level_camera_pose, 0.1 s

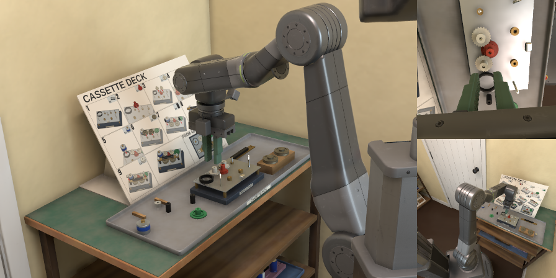R -14 637 1339, 0 100 0, 80 0 -60, 19. Base. Camera 1531, -2 40 92, 100 4 0
R497659585500600500580500440019 B500500500

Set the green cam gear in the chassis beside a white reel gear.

R494657576500600500580500440028
